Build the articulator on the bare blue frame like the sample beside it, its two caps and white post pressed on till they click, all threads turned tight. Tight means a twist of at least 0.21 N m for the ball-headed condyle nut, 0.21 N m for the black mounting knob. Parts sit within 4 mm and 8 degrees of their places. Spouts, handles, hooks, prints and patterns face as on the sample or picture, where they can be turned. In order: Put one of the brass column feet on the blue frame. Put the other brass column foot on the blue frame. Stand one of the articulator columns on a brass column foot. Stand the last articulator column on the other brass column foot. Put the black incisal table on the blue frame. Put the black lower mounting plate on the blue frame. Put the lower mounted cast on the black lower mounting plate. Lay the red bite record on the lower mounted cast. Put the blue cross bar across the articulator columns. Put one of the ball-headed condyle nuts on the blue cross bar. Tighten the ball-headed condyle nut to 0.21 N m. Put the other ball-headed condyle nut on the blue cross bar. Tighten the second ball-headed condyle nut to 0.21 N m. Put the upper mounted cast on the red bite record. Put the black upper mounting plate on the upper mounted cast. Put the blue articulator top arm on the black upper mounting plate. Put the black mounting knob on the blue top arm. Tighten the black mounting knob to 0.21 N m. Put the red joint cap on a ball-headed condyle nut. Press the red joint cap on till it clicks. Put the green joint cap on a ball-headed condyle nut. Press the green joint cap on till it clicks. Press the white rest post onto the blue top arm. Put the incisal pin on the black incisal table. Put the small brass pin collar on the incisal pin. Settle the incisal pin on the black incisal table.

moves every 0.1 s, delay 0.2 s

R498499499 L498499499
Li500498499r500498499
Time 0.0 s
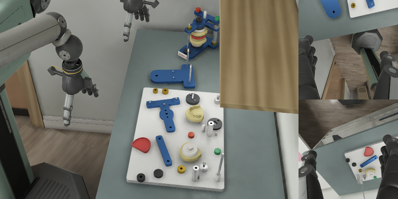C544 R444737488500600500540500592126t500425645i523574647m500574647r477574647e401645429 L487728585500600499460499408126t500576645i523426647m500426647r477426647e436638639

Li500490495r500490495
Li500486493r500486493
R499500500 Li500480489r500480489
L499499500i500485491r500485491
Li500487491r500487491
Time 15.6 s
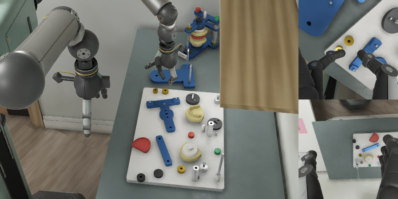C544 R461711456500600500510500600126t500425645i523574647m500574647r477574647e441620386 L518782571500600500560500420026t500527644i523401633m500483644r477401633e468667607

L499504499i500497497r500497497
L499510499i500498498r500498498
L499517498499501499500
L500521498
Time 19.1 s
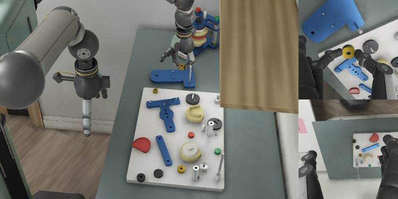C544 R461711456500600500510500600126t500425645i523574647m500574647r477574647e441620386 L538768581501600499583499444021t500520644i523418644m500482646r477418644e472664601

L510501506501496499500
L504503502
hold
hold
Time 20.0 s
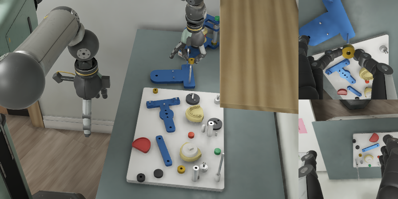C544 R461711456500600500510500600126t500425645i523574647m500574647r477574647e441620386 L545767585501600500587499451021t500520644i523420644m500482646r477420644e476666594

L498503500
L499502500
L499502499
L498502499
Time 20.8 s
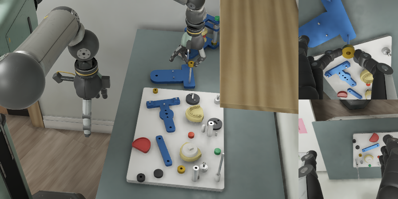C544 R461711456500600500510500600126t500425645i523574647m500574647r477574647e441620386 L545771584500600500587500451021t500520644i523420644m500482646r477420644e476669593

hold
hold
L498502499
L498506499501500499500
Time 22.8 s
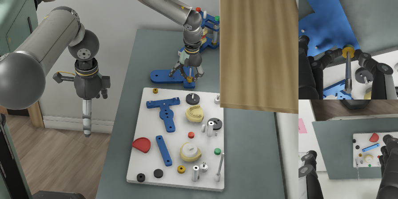C544 R461711456500600500510500600126t500425645i523574647m500574647r477574647e441620386 L545794584502600503587500451021t500520644i523420644m500482646r477420644e478683586

hold
hold
Lt500494498m500510497
L499499500t500499500m500501500
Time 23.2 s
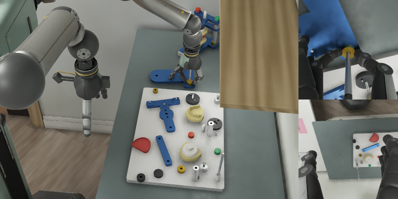C544 R461711456500600500510500600126t500425645i523574647m500574647r477574647e441620386 L545796584502600503587499451021t500520644i523420644m500482646r477420644e478685586

Lt500501500m500499500
L498499500
Lt500501500m500500499
Lt500501500m500499500
Lt500505500i500499499m500495500r500499499
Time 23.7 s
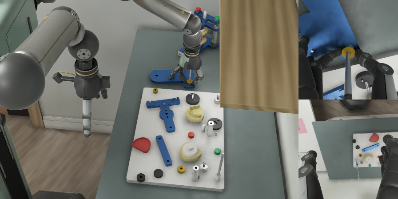C544 R461711455500600500510500600126t500425645i523574647m500574647r477574647e441620386 L545796584502600503587500451024t500522645i523420644m500480646r477420644e478685586

Lt500510500i500488493m500491500r500488493
Lt500511500i500484490m500493500r500484490
Lt500507500i500485491r500485491
L498497499t500501500i500488491m500498500r500488491
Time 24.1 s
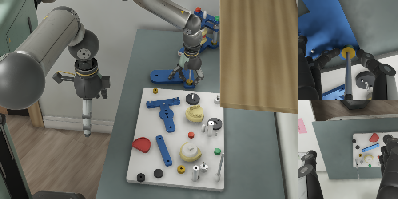C544 R461711456500600500510500600126t500425645i523574647m500574647r477574647e441620386 L545796584502600503587499451038t500529645i523410639m500473646r477411639e478685586

L498491499t500498500
L498483498i500495496r500495496
L497475492499498500500
L496470484499497501500e501479503
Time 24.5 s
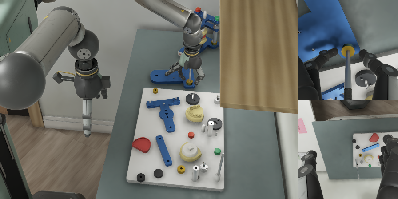C544 R461711456500600500510500600126t500425645i523574647m500574647r477574647e441620386 L545793584503600503587499451041t500530645i523399631m500472646r477399631e478682588

L495471469499496501500i500499499r500499499
L493478456498494501500
L492485448497493501500
L492491446497492502500
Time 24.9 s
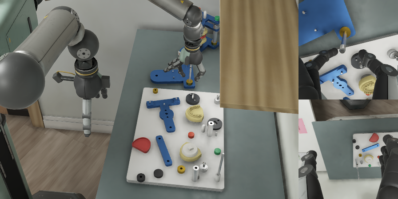C544 R461711456500600500510500600126t500425645i523574647m500574647r477574647e441620386 L543782572502600501590499457041t500530645i523398630m500472646r477398630e478674589

L492495445497492502500
L492497446497492501500
L492497445496491501500
L491497447496491501500
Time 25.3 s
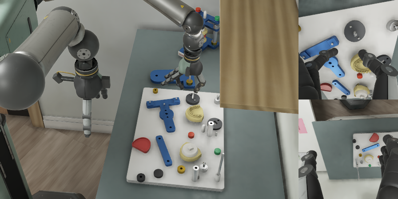C544 R461711455500600500510500600126t500425645i523574647m500574647r477574647e441620386 L540779548500600497595499468041t500530645i523398630m500472646r477398630e481674582

L491497446496490501500
L492496446496490501500
L492496445496491500500
L492497446497491500500
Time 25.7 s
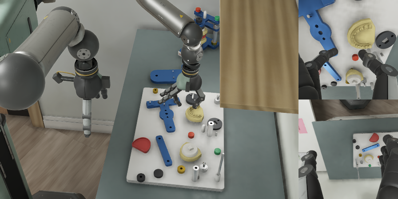C544 R461711455500600500510500600126t500425645i523574647m500574647r477574647e441620386 L536778524499600491598500483041t500530645i523398630m500472646r477398630e483677573

L492497447497491500500
L492496446496491500500e504504467
L492497448496492500500
L491499446496492500500
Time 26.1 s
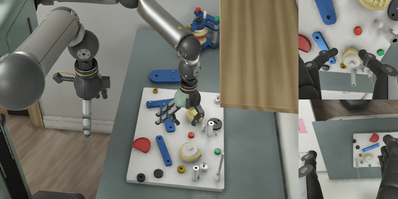C544 R461711455500600500510500600126t500425645i523574647m500574647r477574647e441620386 L533777500500599486600500497041t500530645i523398630m500472646r477399630e485679561

L492504448497492499500
L493508450497493499500
L494516460498495499500
L495523473498497499500
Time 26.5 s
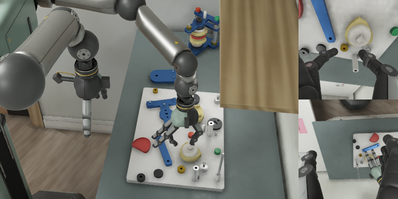C544 R461711455500600500510500600126t500425645i523574647m500574647r477574647e441620386 L530779477502598481600500508041t500530645i523398630m500472646r477399630e484683545

L496523486498498500500
L498517497
L499509501
L499502502500500499500
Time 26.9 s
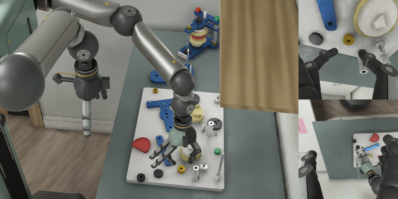C544 R461711455500600500510500600126t500425645i523574647m500574647r477574647e441620386 L528788469502598479599500512041t500530645i523398630m500472646r477399630e481689536

hold
hold
hold
hold
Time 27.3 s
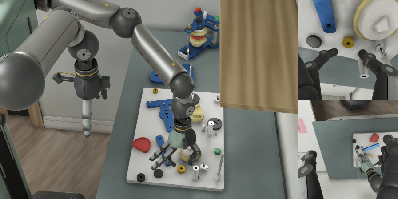C544 R461711455500600500510500600126t500425645i523574647m500574647r477574647e441620386 L528789469503598479599499512041t500530645i523398630m500472646r477399630e481690536

L499499502
L499499503
hold
hold
hold
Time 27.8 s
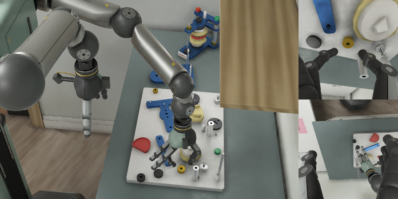C544 R461711455500600500510500600126t500425645i523574647m500574647r477574647e441620386 L529789469503598479599499512041t500530645i523398630m500472646r477399630e481690537

L499503501
L499508501
L498512501
L498513501
L498511501
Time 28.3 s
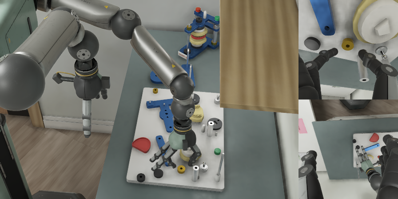C544 R461711455500600500510500600126t500425645i523574647m500574647r477574647e441620386 L529792469503598479599499512041t500530645i523398630m500472646r477399630e480692535

L498507501
L499503501
L499500502
hold
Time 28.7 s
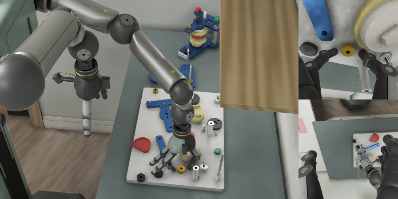C544 R461711455500600500510500600126t500425645i523574647m500574647r477574647e441620386 L529796469503598479599499512041t500530645i523398630m500472646r477399630e479694533

hold
L498498501499499500500t500498500i500499499m500501500
Lt500495500m500505500
L498499502
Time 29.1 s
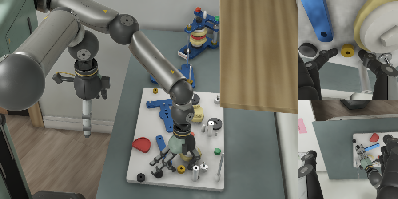C544 R461711455500600500510500600126t500425645i523574647m500574647r477574647e441620386 L529796469503598479599499512040t500530645i523399630m500472646r477399630e479694534

L498499502500501500500t500495500m500505500
Lt500495500m500505500
L499499501500500500500t500495500m500505500
Lt500495500m500505500
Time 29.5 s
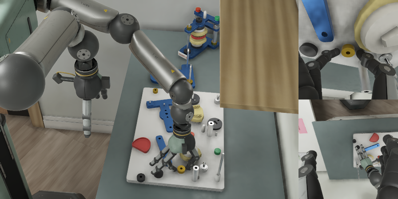C544 R461711455500600500510500600126t500425645i523574647m500574647r477574647e441620386 L528796469503598479599500512029t500524645i523399631m500477646r477399630e479694534

Lt500495500m500505500
Lt500498499m500503499r500499499
Lt500494498i500501500m500511496r500501501
Lt500489496i500504503m500518493r500504504
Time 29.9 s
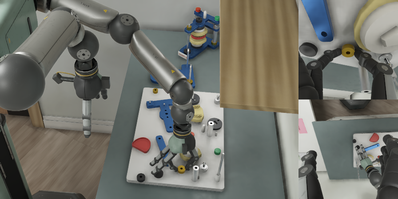C544 R461711455500600500510500600126t500425645i523574647m500574647r477574647e441620386 L528796469503598479599500512023t500521645i523399631m500480647r477399630e479694534

L498497501t500488495i500506505m500519492r500507506
L498490501t500487496i500505504m500519493r500508506
L499482503500499500500i500504503r500507505
L499474508500498500500t500487496r500506504
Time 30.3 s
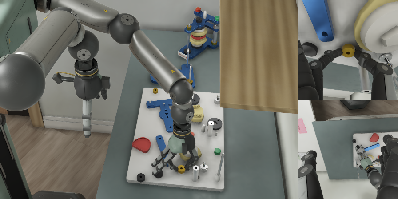C544 R461711455500600500510500600126t500425645i523574647m500574647r477574647e441620386 L528795469503598479599500512021t500520644i523407637m500482646r477405636e480693535

L500467514500497500500i500503502r500506504
L501464527500496500500r500507504
L502466540500495500500
L503474548500493501500i500501501r500504502
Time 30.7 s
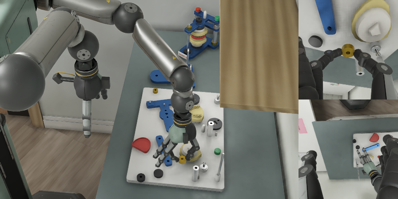C544 R461711455500600501510500600126t500425645i523574647m500574647r477574647e441620386 L529782475504598479599499516021t500520645i523411640m500481646r477413641e483686546

L503482552500492501500i500502501r500504502e499488546
L503489555500492500500
L504492555500491500500i500500499r500504502
L503494555500490500500
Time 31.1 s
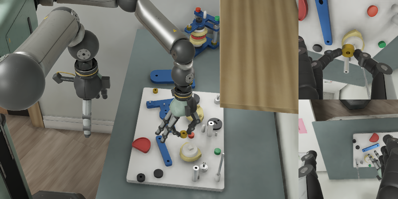C544 R461711455500600500510500600126t500425645i523574647m500574647r477574647e441620386 L531773497507598480596499527021t500520645i523415642m500481646r477418643e484681568

L503494555500490500500
L503495556500490500500
L504495555500490500500
L504495556500490501500
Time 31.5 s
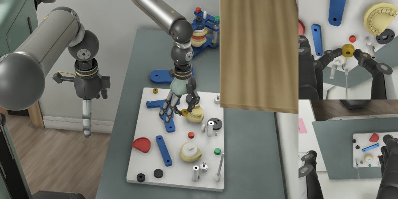C544 R461711455500600500510500600126t500425645i523574647m500574647r477574647e441620386 L534771521510598481591499541021t500520645i523416643m500481646r477420645e478680587

L504494553500490500500
L504494554500489500500
L503495555500489500500e484493525
L503495555501490500500
